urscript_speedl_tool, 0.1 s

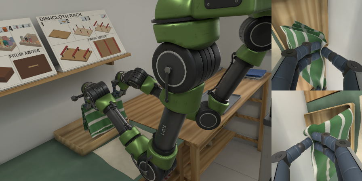R -153 400 1065, -43 74 52, 47 67 -57, 0, tips 0 -17 144, 12 -1 145, -12 0 145. L -285 401 955, -34 74 58, -37 -67 64, 0, tips 0 16 144, 12 -1 145, -12 1 145. Base. Camera 635, -4 35 94, 99 12 0

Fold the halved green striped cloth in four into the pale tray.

speedl(in_tool([-0.034, -0.051, 0.075, 0.14, -0.08, -0.09]), a=5) # right
rq_move(255) # right
set_thumb([0.000, 0.000, 0.000]) # right
set_index([0.000, 0.000, 0.000]) # right
set_middle([0.000, 0.000, 0.000]) # right
speedl(in_tool([0.044, 0.034, 0.053, -0.14, 0.05, -0.09]), a=5) # left
rq_move(255) # left
set_thumb([0.000, 0.000, 0.000]) # left
set_index([0.000, 0.000, 0.000]) # left
set_middle([0.000, 0.000, 0.000]) # left
set_base([0.000, 0.000, 0.00])
